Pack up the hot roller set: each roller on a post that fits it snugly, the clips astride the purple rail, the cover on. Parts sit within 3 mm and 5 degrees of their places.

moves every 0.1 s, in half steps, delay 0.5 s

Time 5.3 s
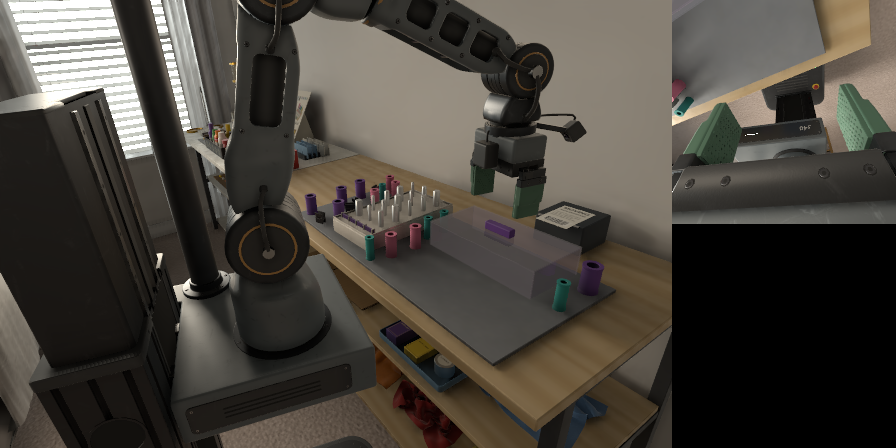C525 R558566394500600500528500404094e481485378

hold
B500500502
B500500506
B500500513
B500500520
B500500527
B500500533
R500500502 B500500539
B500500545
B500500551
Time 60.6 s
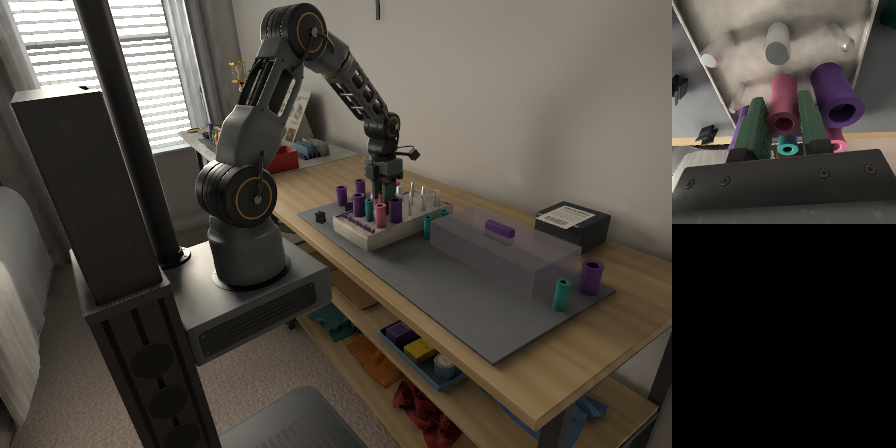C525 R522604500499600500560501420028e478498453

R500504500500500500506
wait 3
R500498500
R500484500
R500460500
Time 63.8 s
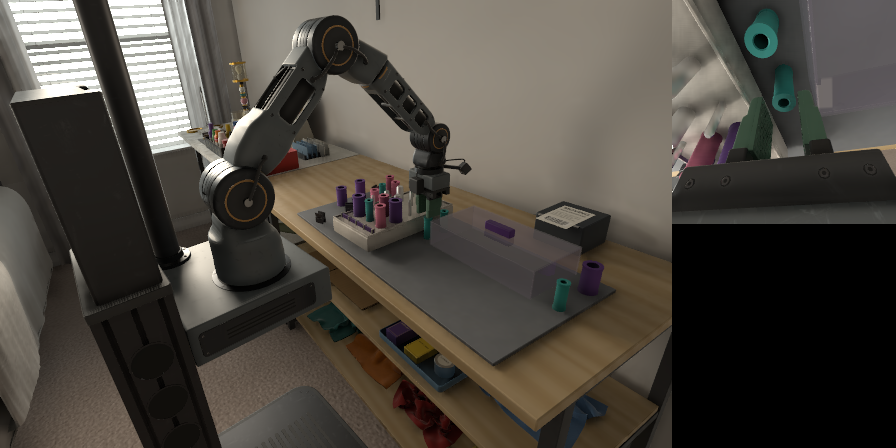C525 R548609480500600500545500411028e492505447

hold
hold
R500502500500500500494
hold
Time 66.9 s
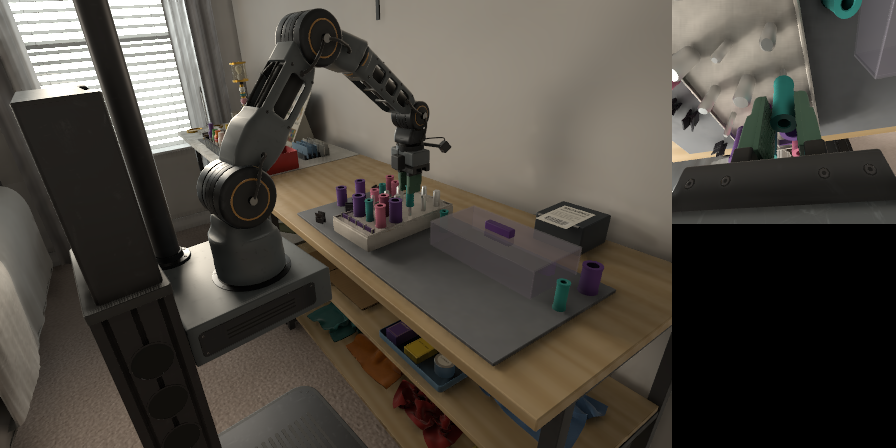C525 R539598496500600500546500411022e485502451

hold
R500502500500500500510
R500502500500500500507
hold
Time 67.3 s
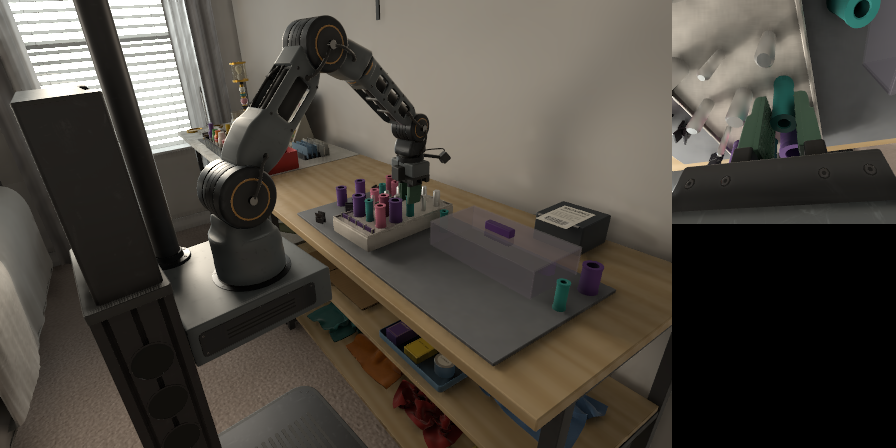C525 R539605496500600500546500411022e487504453

hold
hold
hold
R500484500
R500456500
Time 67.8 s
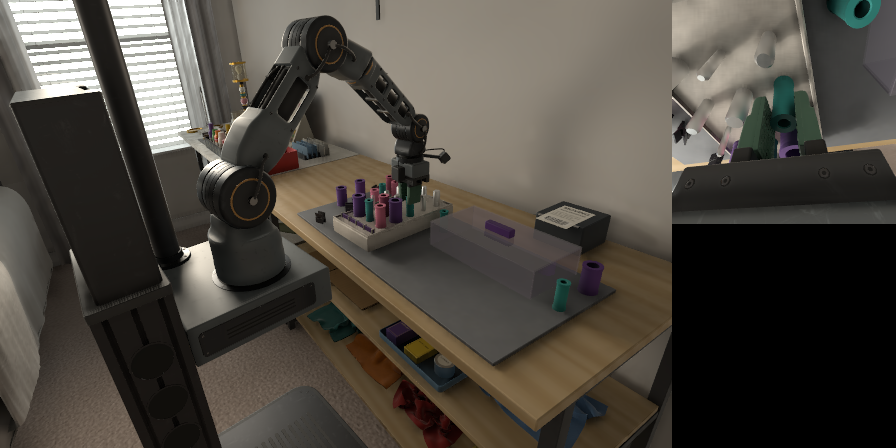C525 R539605496500600500546500411027e487504453

R506434487
R518428466
R534444437500500500506
R548474415
R554500403
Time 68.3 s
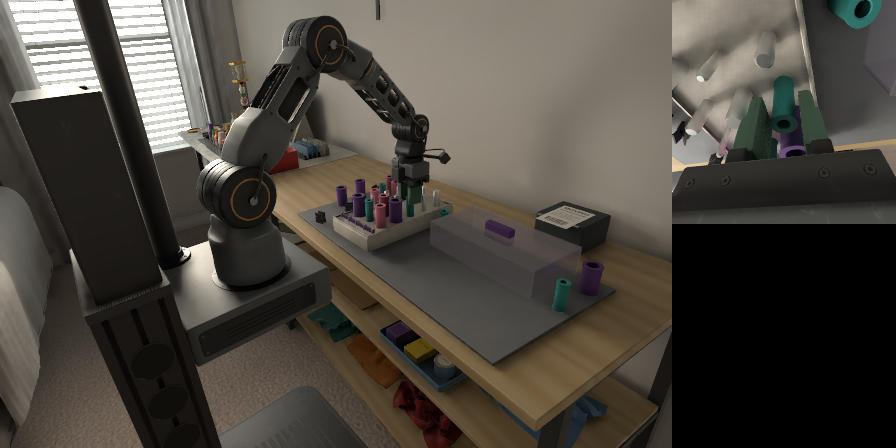C525 R539604496500600500546500411029e487504453

R556512398
R556516398
R556518398
R556520400
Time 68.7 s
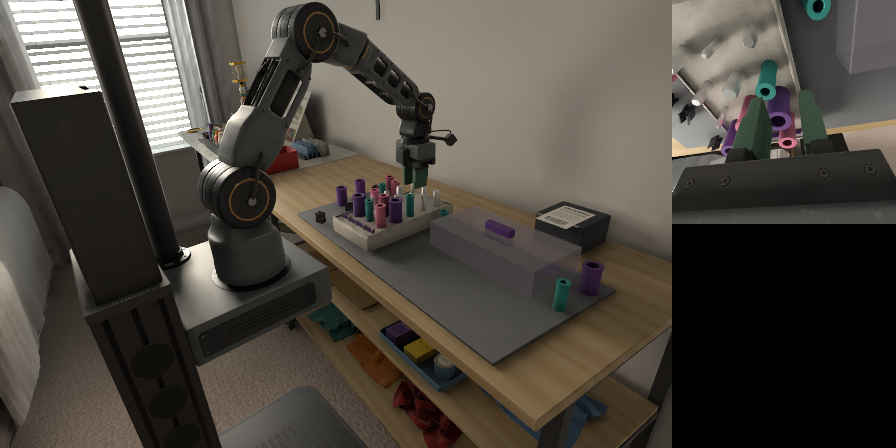C525 R543591489500600500546500411029e483498446

R556522400
R556524400
R556524400
R556524400
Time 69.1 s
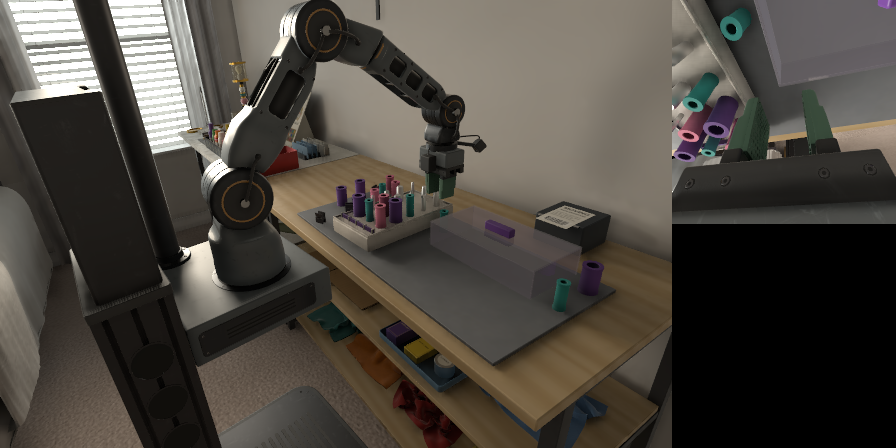C525 R554592469500600500546500411035e488499439

R556524400
R556524400
R556524400
R554524403
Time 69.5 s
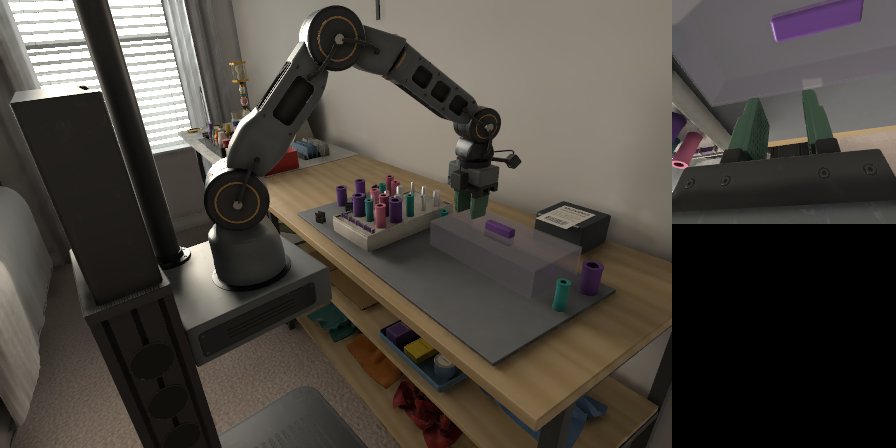C525 R566597448500600500546500411035e496503431

R553524405
R548522415
R538518433
R527512456
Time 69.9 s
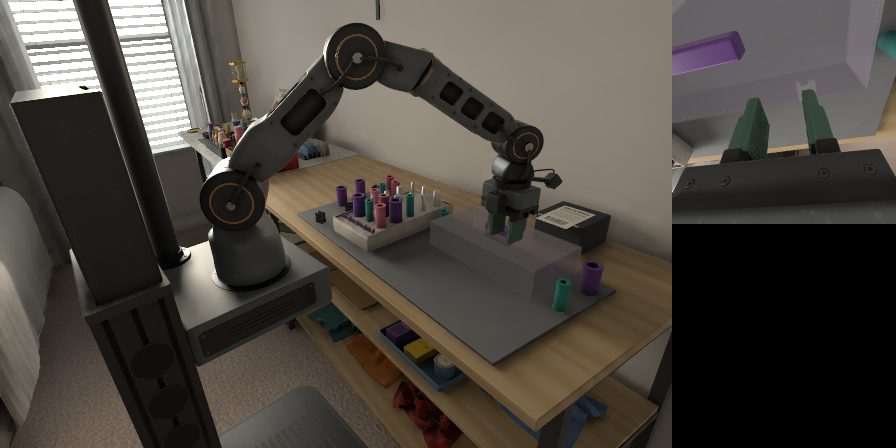C525 R578601427500600500546500411035e505510423

R515506476
R507502489
hold
hold
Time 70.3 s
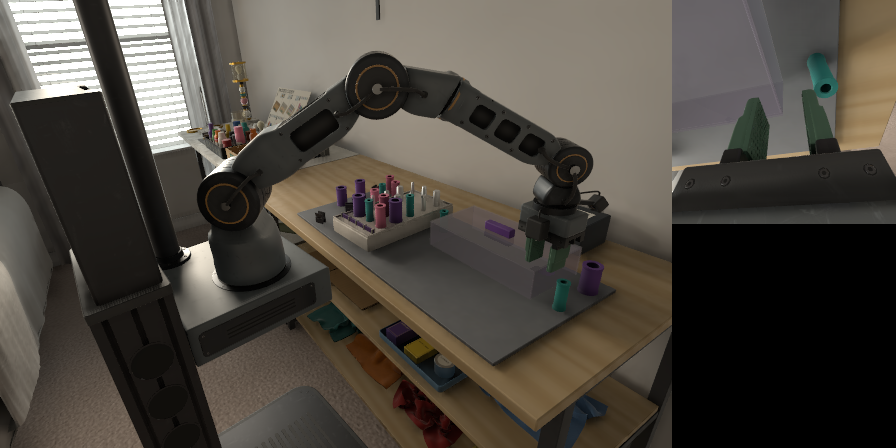C525 R589606407500600500546500411035e513521414

hold
R502506500
R504516498
R502538498
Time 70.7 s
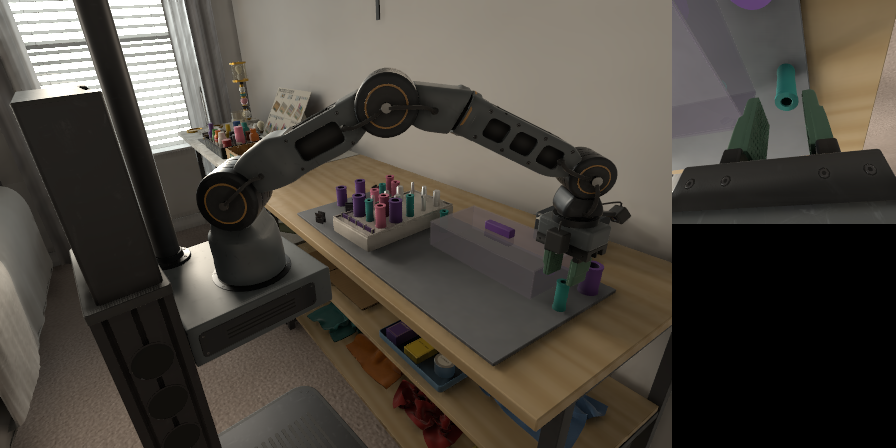C525 R593608401500600500546500411035e515526411

R500552500
R500532502
R500500500502500500483
R500488500
hold
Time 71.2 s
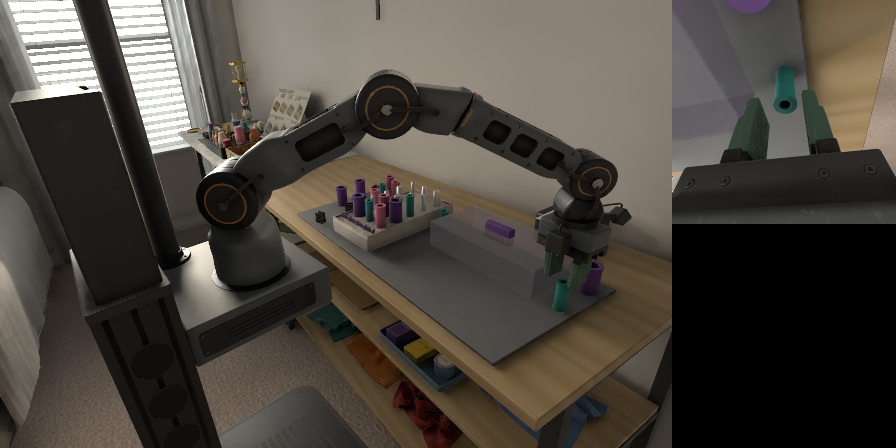C525 R593609400500600500546500411035e516527410

R500502502
R500502500
hold
hold
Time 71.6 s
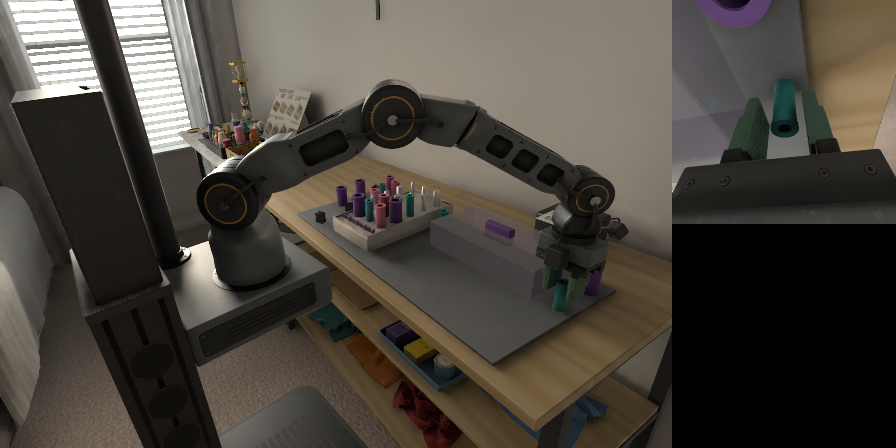C525 R594615400500600500546500411035e517530410

R500500500498500500494
hold
hold
hold
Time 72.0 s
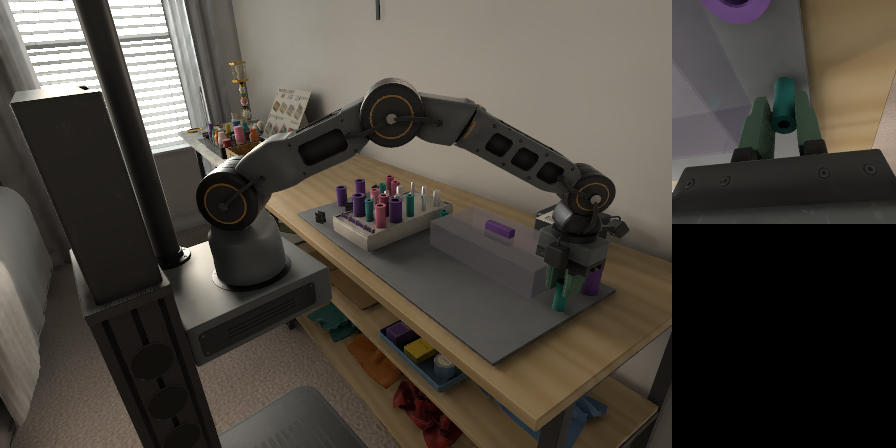C525 R593615400500600501546501411022e517530410

R498474500
R497446504
R488418518
R478410533500498500500
R464418553500496500500
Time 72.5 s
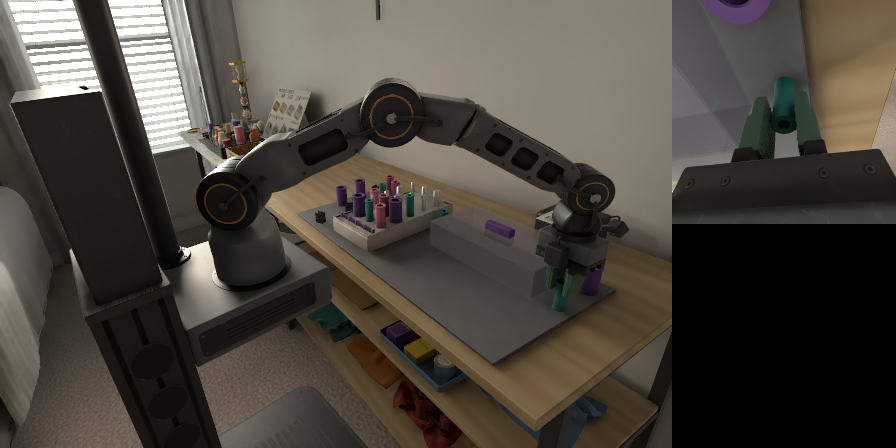C525 R593615400500600500546500411022e517530410

R450440569500496500500
R442464582500494502500
R438482588502494502500
R439492590502494502500
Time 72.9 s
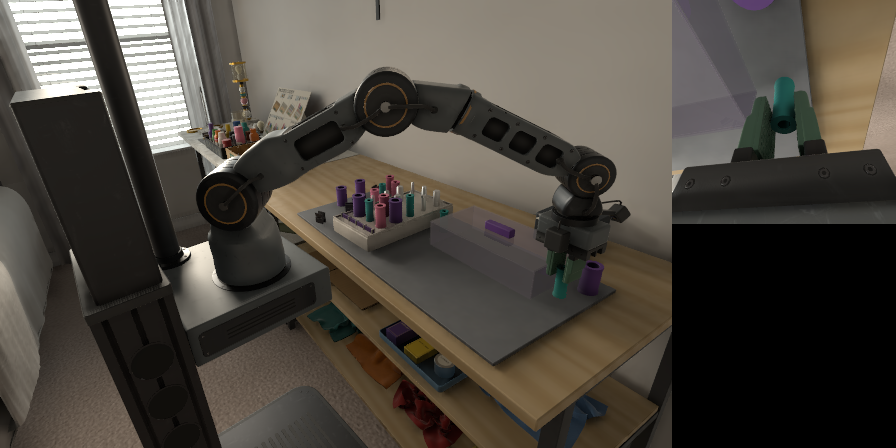C525 R592605402500600500546500411022e514524411

R437494593500494500500
R437494593500494500500
R437496591500494500500
R437496591500494502500
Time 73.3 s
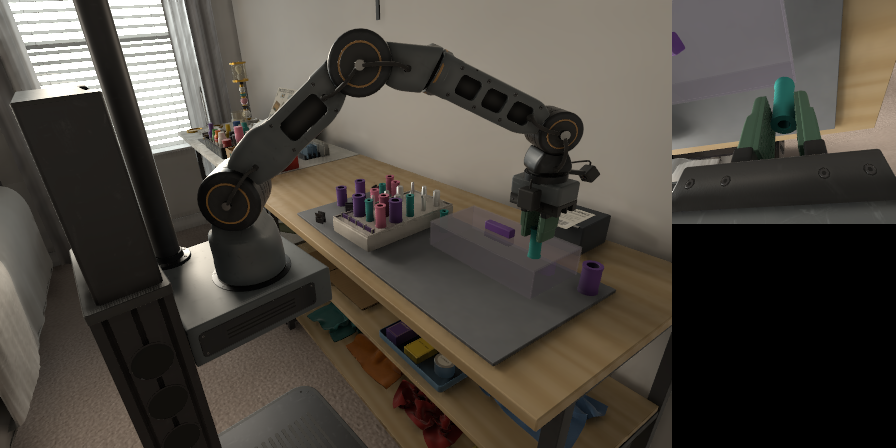C525 R583592415501600500549499413022e504509418

R437494591500492502500
R437494591
R439496590502494500500
R439496590502494500500
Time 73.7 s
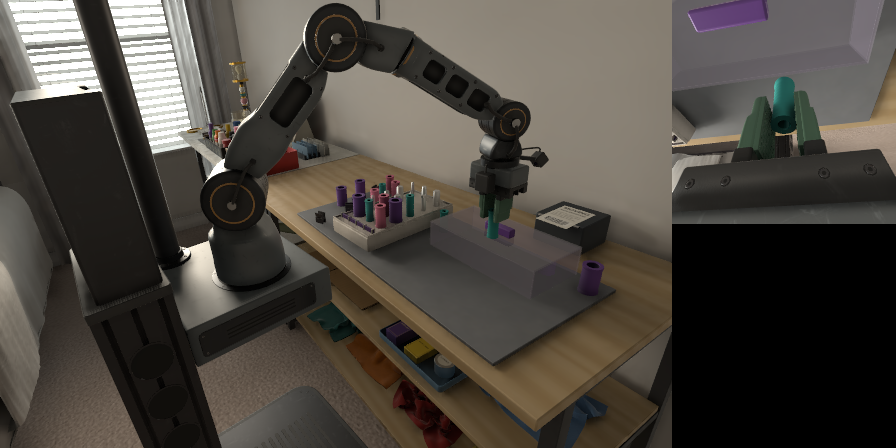C525 R570590434501600500552499415022e495501425

R439494590500494500500
R439494590500494500500
R439494590500492502500
R437496591502494502500
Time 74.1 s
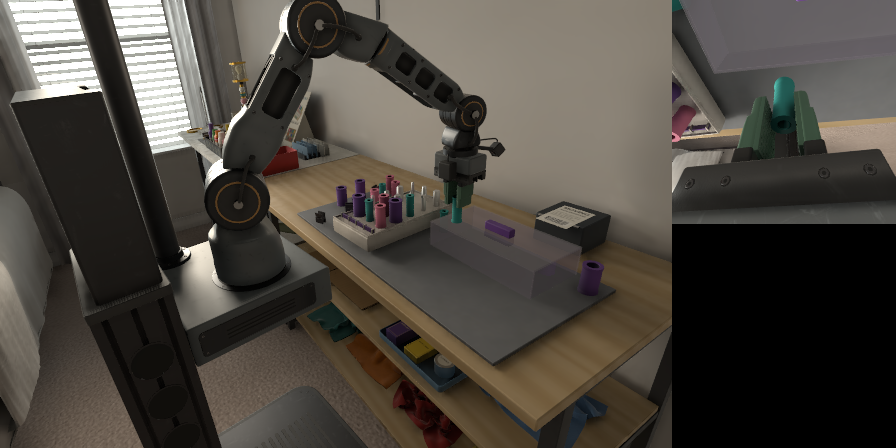C525 R556589453500600500556499417022e487496432

R437496591502494500500
R439496590500494500500
R439494590500494500500
R441498590500494502500
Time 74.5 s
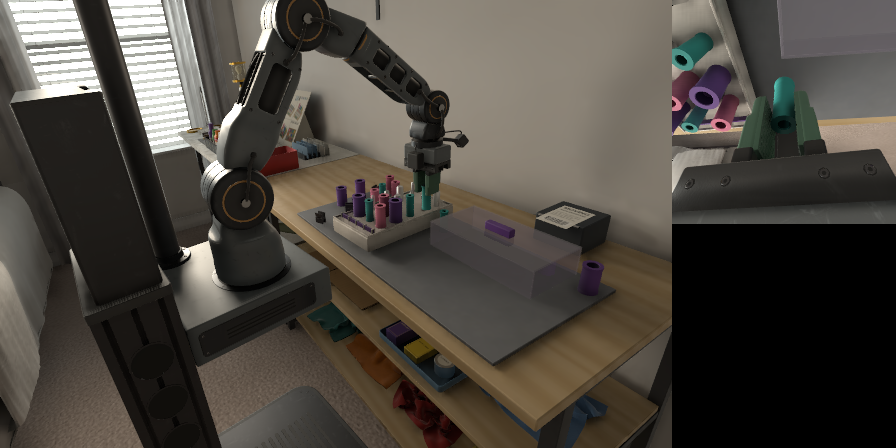C525 R543588472501600500560499420022e480493438

R444502584502494502500
R456512566502496500500
R469520546502496500500
R483522524
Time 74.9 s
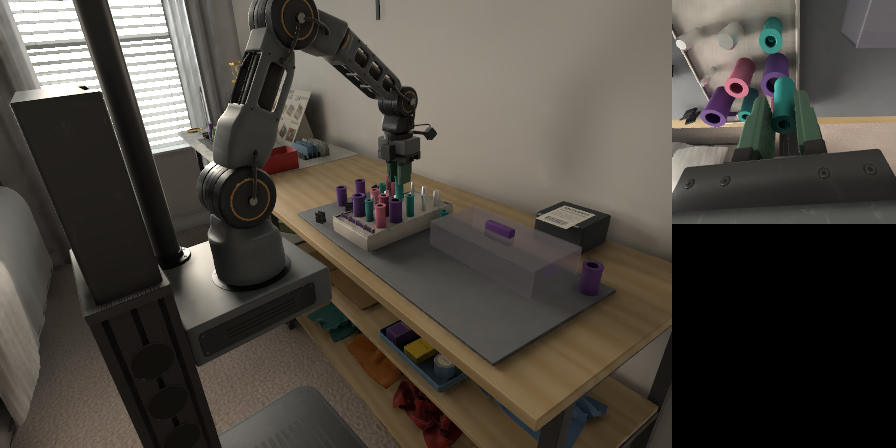C525 R530587490501600500563499423022e475493444

R495516509
hold
hold
R500500500
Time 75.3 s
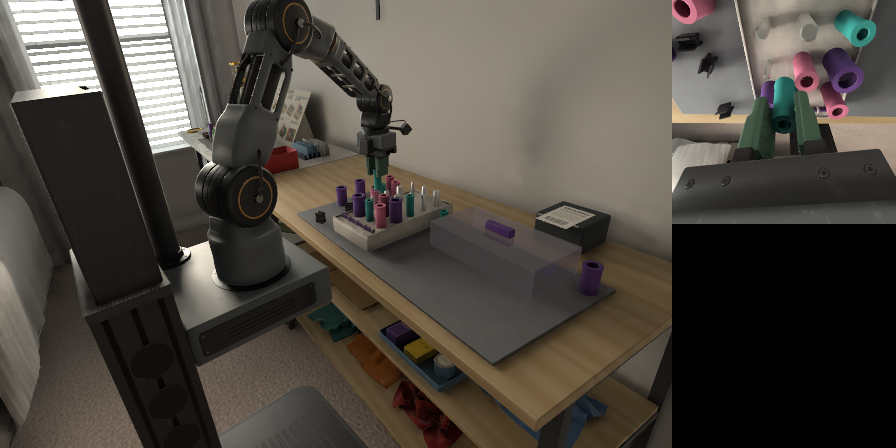C525 R518588507501600500566500425022e472495451

hold
hold
R500506500
R500512500500500502500
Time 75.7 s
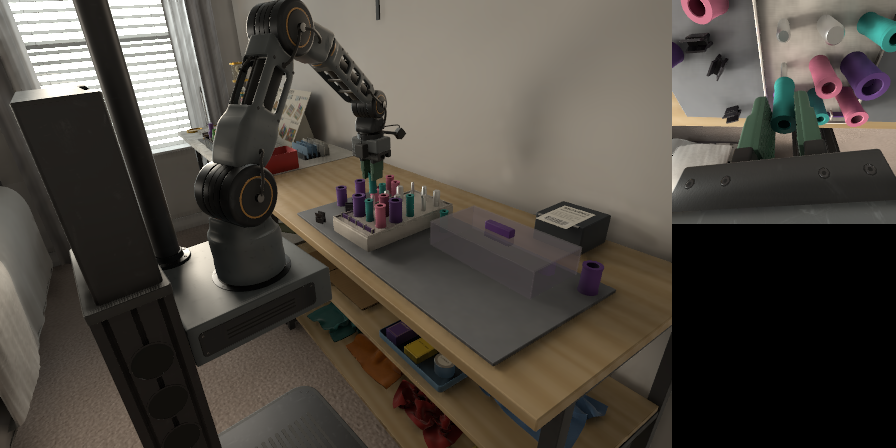C525 R516591510500600501567500426022e472496453

R500518500
R500520500
R500530500
R500540500
R500544500
R500540500
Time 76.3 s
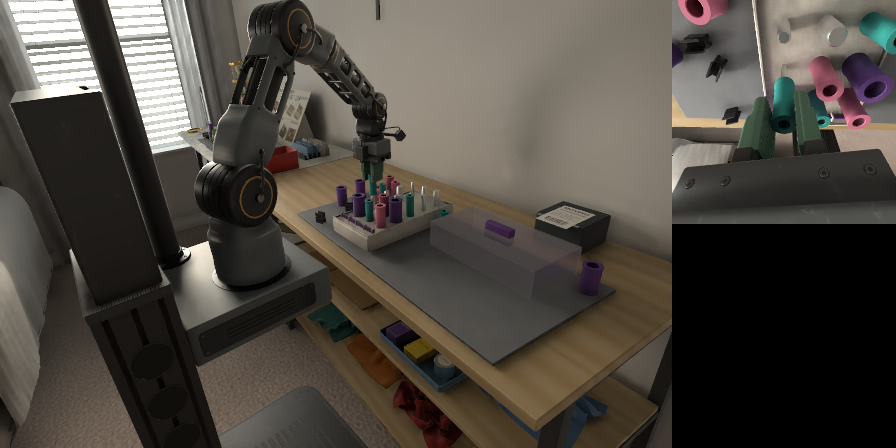C525 R516593510500600501567501426022e472496454

R500528500
R500516500
R500506500
hold
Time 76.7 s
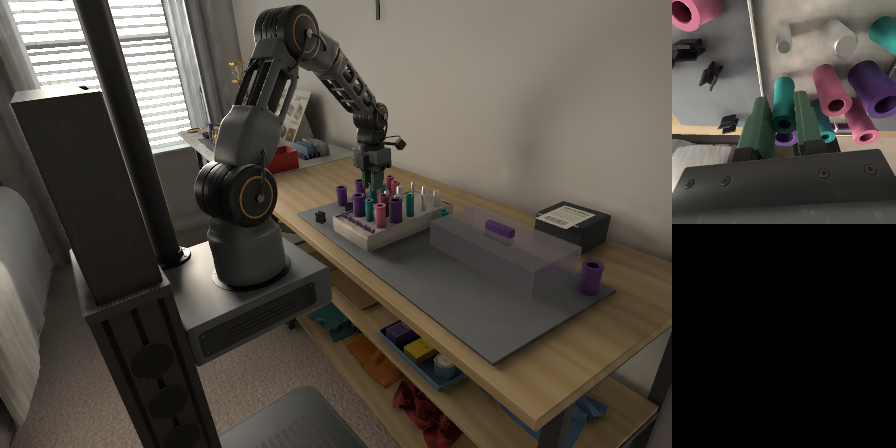C525 R516600510499600501567501426022e474499456

hold
R500504500500500500510
R500504500500500500507
hold
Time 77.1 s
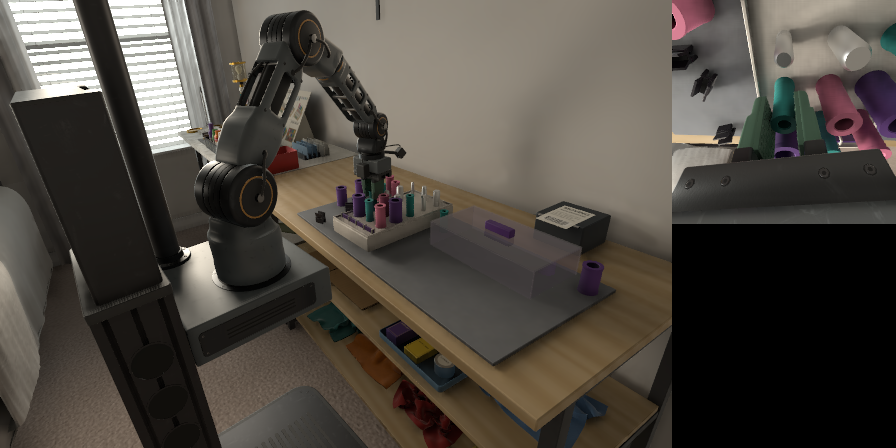C525 R516605510500600501567501426022e476501459

hold
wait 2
R500484500
R500458500
R499436508
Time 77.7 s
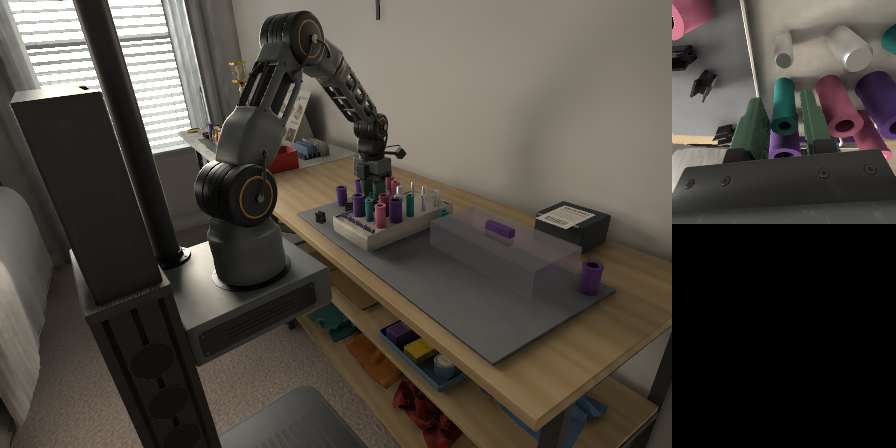C525 R516606510499600501567501426032e476501459

R499426520
R496444545498500500519
R491480574
R488512594
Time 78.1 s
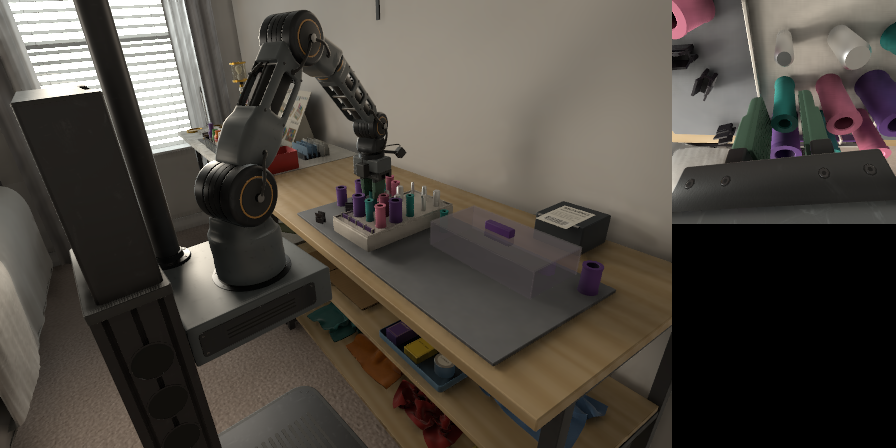C525 R516603510500600501567501426029e476501458

R488526600
R488528600
R488530600
R486532598
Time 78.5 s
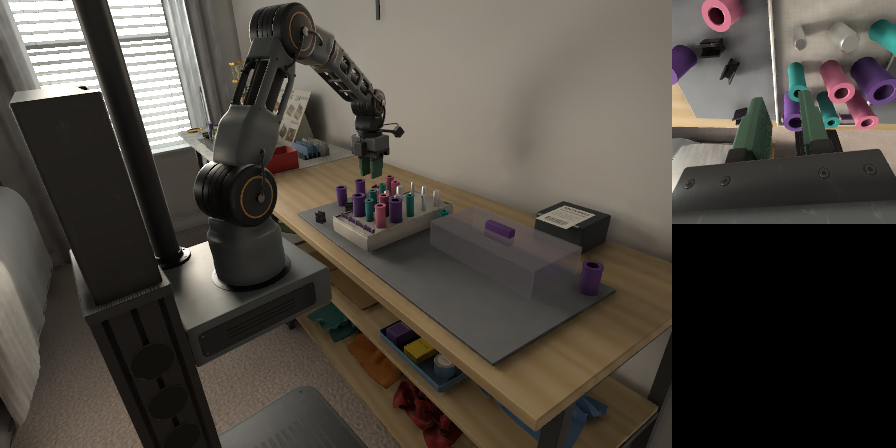C525 R515591517500600500567500426029e473498456

R486534598502500498500
R489536588
R491540572
R494538549500500500500
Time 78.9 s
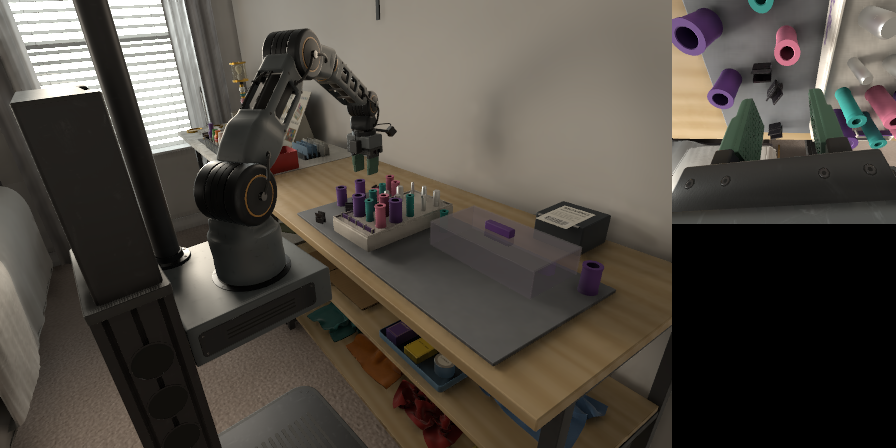C525 R512595538499600500567500426048e475508469

R497532527
R500522512
hold
hold
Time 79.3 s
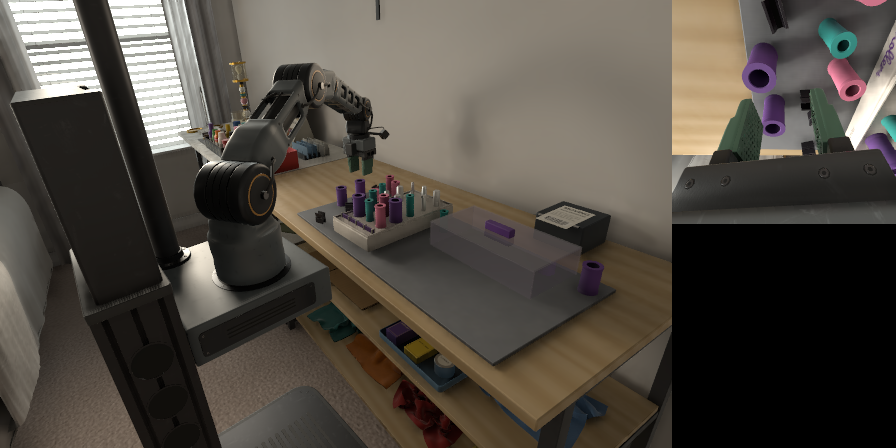C525 R509602557500600500567500426048e475525482

hold
R500506498
R500516498502500500500
R500540498
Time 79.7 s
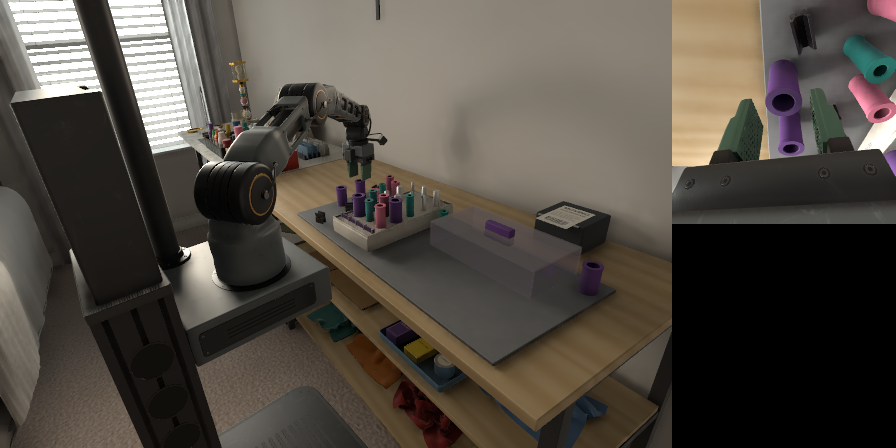C525 R508608562500600499567499426048e476535487

R500554500
R500532500
R500496500500498500483
hold
R500496500500500500500
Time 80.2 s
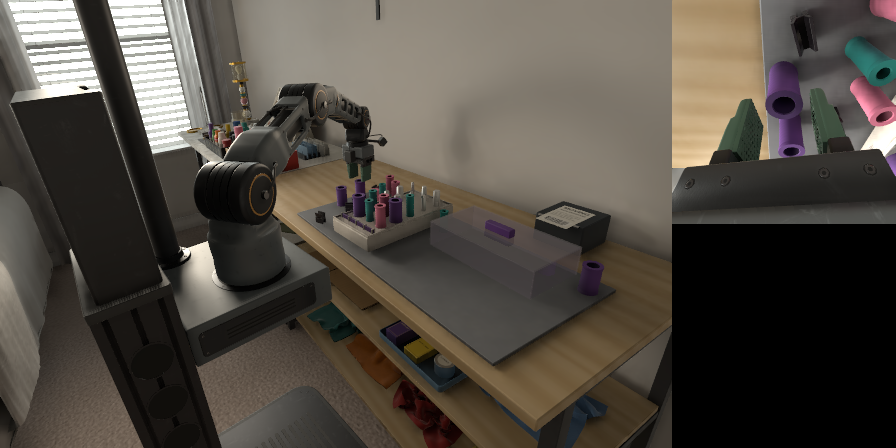C525 R508610562500600500567500426048e476536487

hold
hold
hold
hold
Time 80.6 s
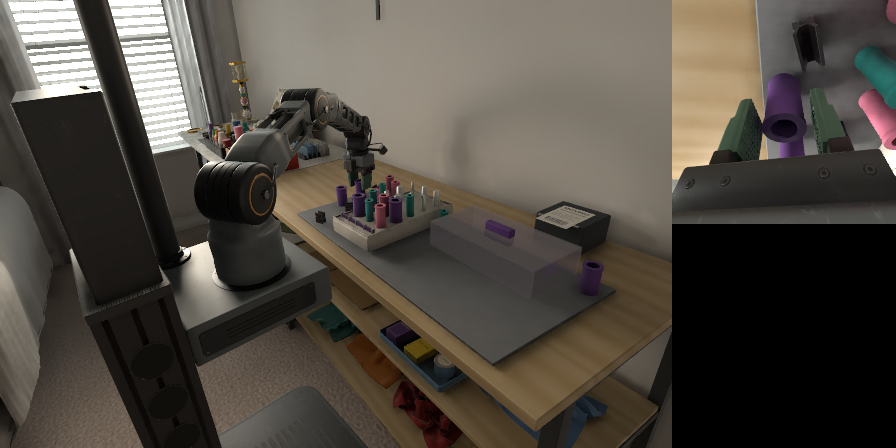C525 R508615562500600500567500426048e476538488

R500500500500500500494
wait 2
R503474496
R508448487
R522428469
R538428449
R552440431
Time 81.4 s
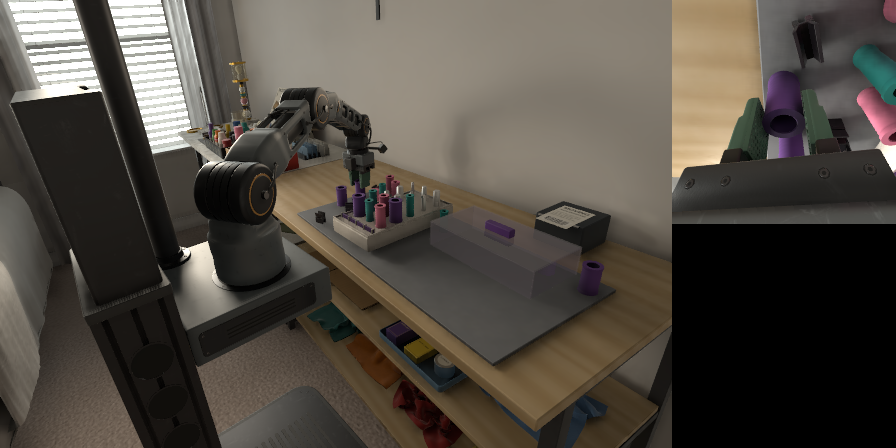C525 R508615562500600500567500426035e476538488

R557456420
R560466416
R560468416
R560470416
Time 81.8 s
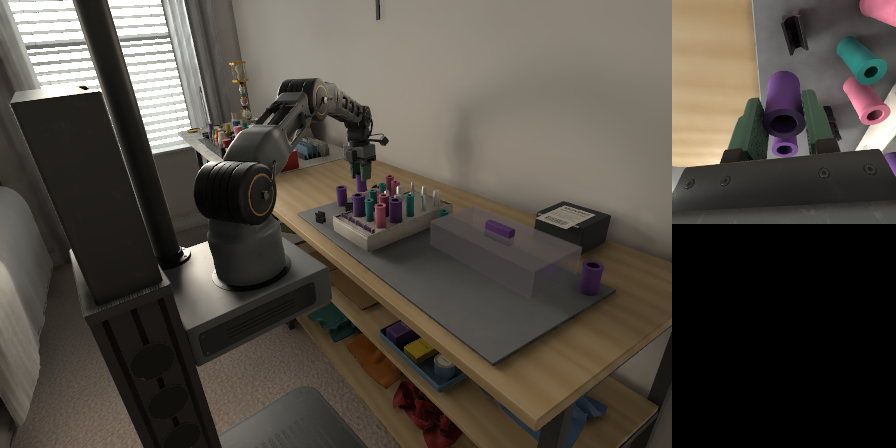C525 R510606559501600501567500426035e476531485

R557474420
R548482434
R536492451
R521502471
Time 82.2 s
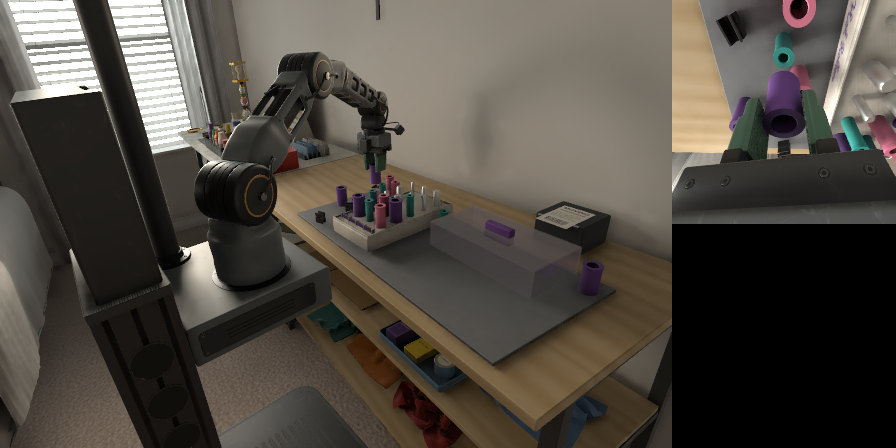C525 R522596543500600501567500426035e480518475

R508506487
R502506498
hold
hold
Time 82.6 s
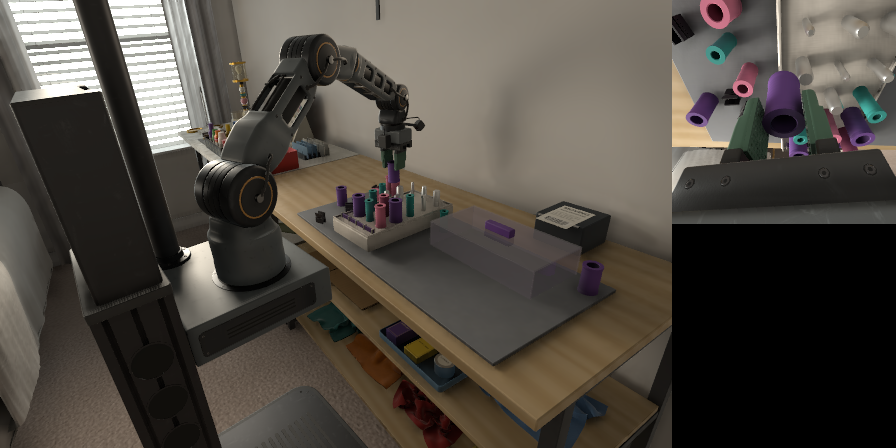C525 R534591527500600501567500426035e484511466

hold
R500504498
R500510498
R500516498
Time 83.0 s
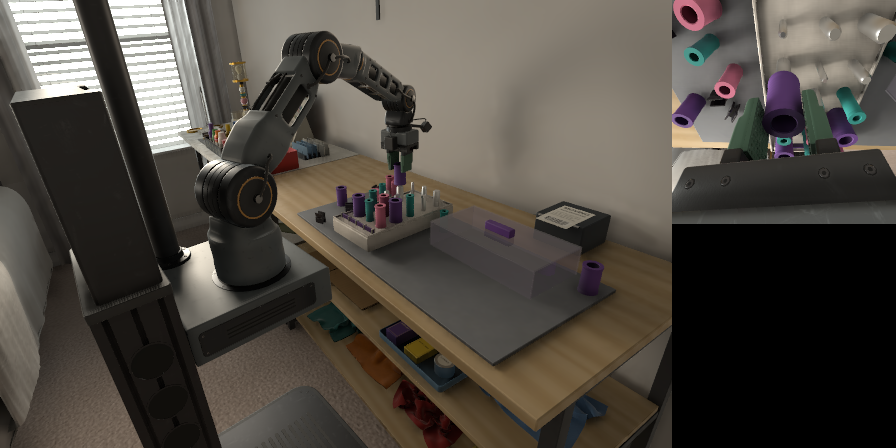C525 R537591523500600500567500426035e485510464

R500522500
R500530500
R500538500
R500542500
R500542500
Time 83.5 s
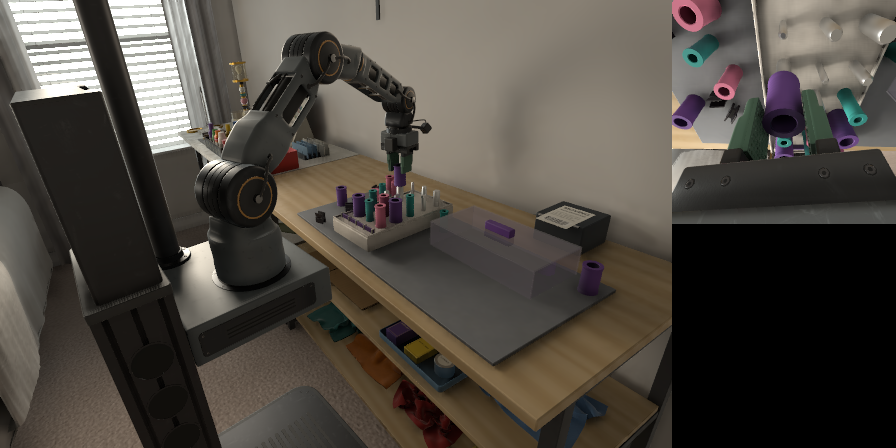C525 R536592523501600500567500426035e485510464

R500530500
R500518500
hold
hold
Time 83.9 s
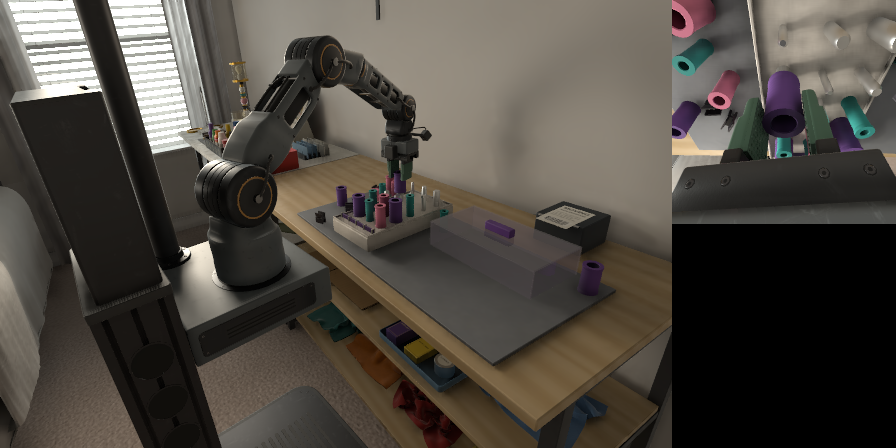C525 R537598523500600500567500426035e486512465

R500502500500500500510
R500502500500500500507
hold
hold
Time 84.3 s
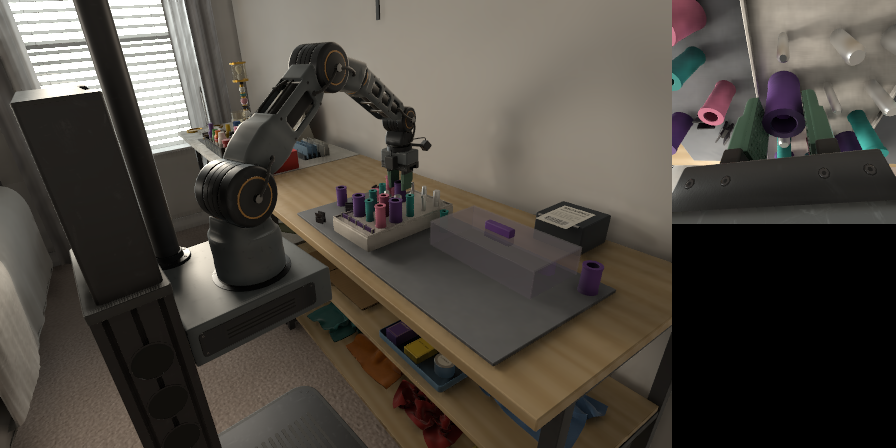C525 R537605523501600500567500426035e487515467

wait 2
R500486500
R500460500
R497434506
R492420519
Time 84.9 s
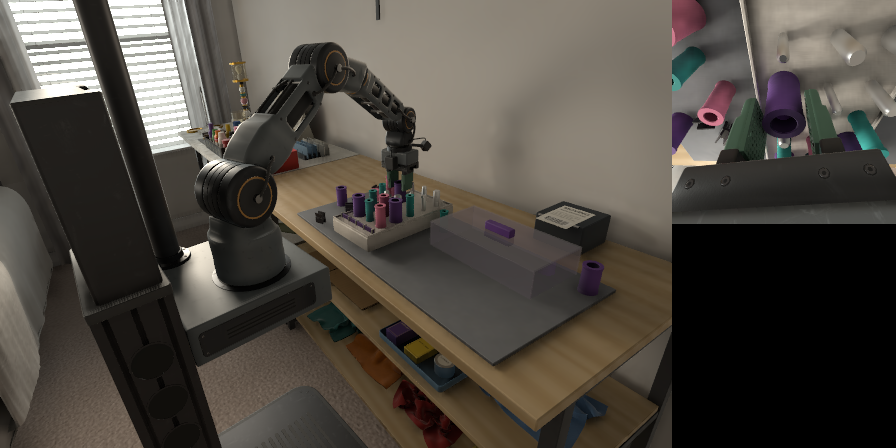C525 R537605523500600500567500426042e487515467

R485446540500500500493
R476496564
R468540579
R466554583
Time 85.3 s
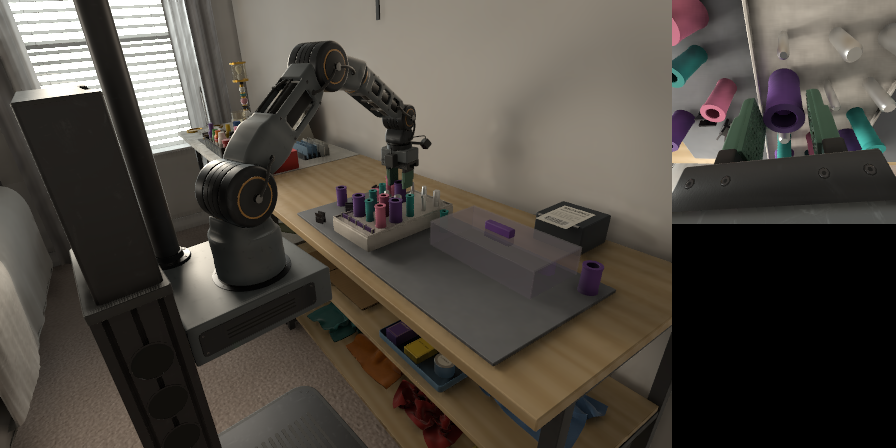C525 R537602523500600500567500426042e487514466

R469554574
R477552559
R485546540
R493534521
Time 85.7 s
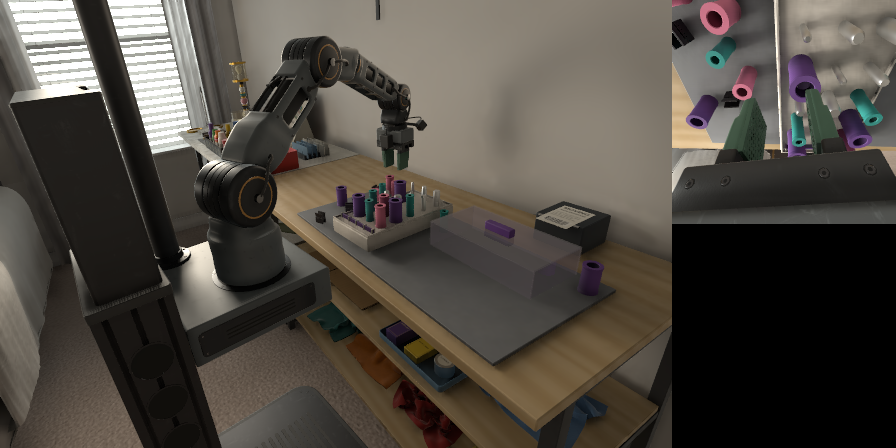C525 R533592531501600501567500426036e484513468

R497522508
hold
hold
hold
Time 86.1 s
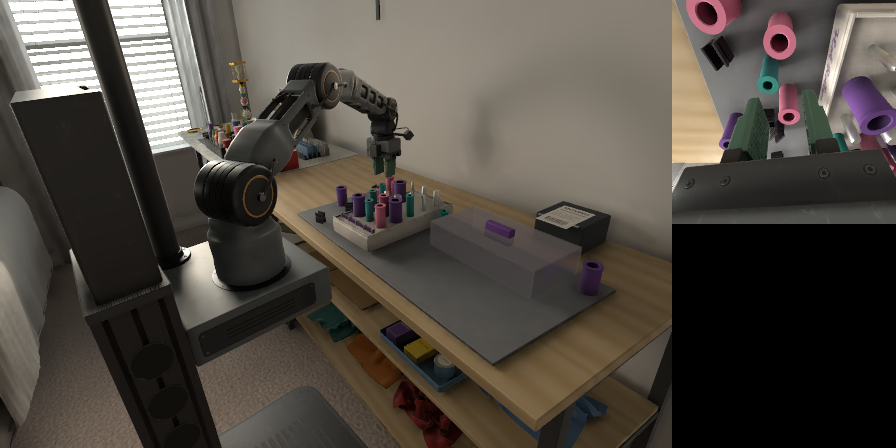C525 R527603546500600500567500426035e484526479

R500506498
R500518498498502502500
R500540498
R500554500500500500500
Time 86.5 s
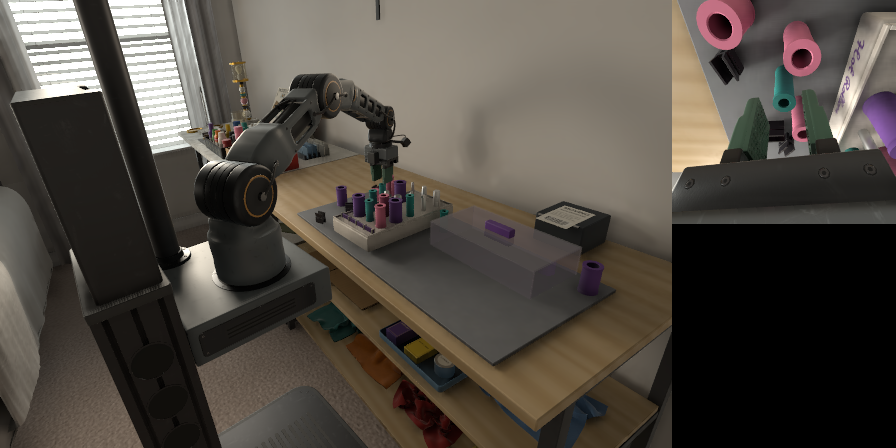C525 R526608549500600500567500426035e484531481

R500532500
R500498500500500500483
hold
hold
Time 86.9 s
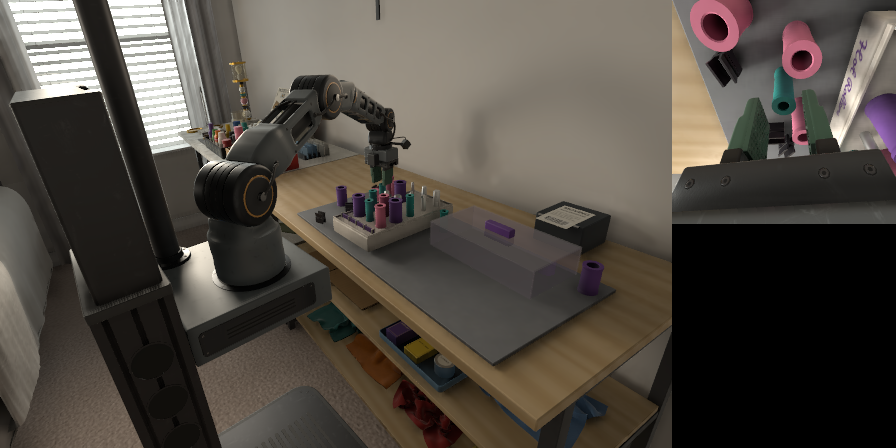C525 R526610549500600500567500426035e484531481

R500502500
hold
hold
hold
